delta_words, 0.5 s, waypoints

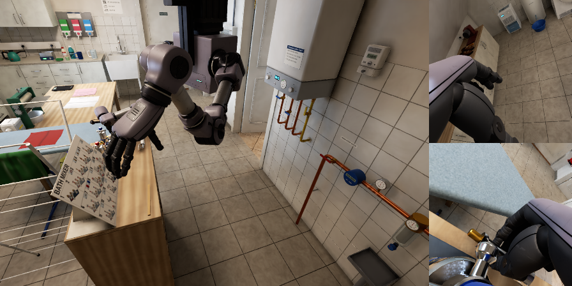R -693 789 1220, 17 98 -13, -22 16 96, 11, tips 15 35 124, 22 61 125, 5 61 125, -11 40 61, -27 38 56. L -174 301 379, 0 100 0, 72 0 70, 96, tips 15 12 123, 26 -105 124, 5 -106 125, -16 -106 122, -40 -102 103. Base. Camera 831, 1 57 82, 100 -3 0

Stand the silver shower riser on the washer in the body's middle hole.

R left 11 up 32 away 25 tipaway 11 ccw 30 tipright 6 close 11t504532484i498481492m500482491r500500497l500500498 L right 0t500500500 B500500500
